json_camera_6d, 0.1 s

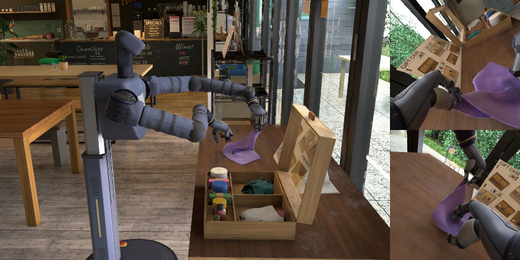R 144 53 2058, 9 88 47, 99 -13 5, 35, tips 15 22 124, 23 72 125, 7 71 126, -10 40 66, -21 39 60. L 333 -3 2066, 8 99 14, -35 -10 93, 0, tips 15 -39 125, 24 -48 125, 7 -51 125, -10 -43 56, -22 -41 51. Base. Camera 743, -2 -95 -30
{"right": {"position": [0.144, 0.053, 2.058], "rotation": [-0.105, -0.465, 0.879, 0.990, -0.128, 0.051], "gripper": 0.035, "thumb": [0.015, 0.022, 0.124], "index": [0.023, 0.072, 0.125], "middle": [0.007, 0.071, 0.126], "ring": [-0.010, 0.040, 0.066], "little": [-0.021, 0.039, 0.060]}, "left": {"position": [0.333, -0.003, 2.066], "rotation": [-0.932, 0.122, -0.342, -0.355, -0.104, 0.929], "gripper": 0.000, "thumb": [0.015, -0.039, 0.125], "index": [0.024, -0.048, 0.125], "middle": [0.007, -0.051, 0.125], "ring": [-0.010, -0.043, 0.056], "little": [-0.022, -0.041, 0.051]}, "base": [0.000, 0.000, 0.000]}

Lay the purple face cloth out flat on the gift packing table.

{"right": {"position": [0.157, 0.059, 2.089], "rotation": [-0.016, -0.508, 0.861, 0.993, -0.109, -0.045], "gripper": 0.035, "thumb": [0.015, 0.022, 0.125], "index": [0.023, 0.072, 0.125], "middle": [0.007, 0.071, 0.126], "ring": [-0.010, 0.040, 0.066], "little": [-0.021, 0.039, 0.060]}, "left": {"position": [0.333, -0.003, 2.067], "rotation": [-0.932, 0.122, -0.341, -0.354, -0.104, 0.930], "gripper": 0.000, "thumb": [0.017, -0.062, 0.115], "index": [0.020, -0.037, 0.120], "middle": [0.005, -0.041, 0.120], "ring": [-0.010, -0.043, 0.056], "little": [-0.021, -0.041, 0.051]}, "base": [0.000, 0.000, 0.000]}
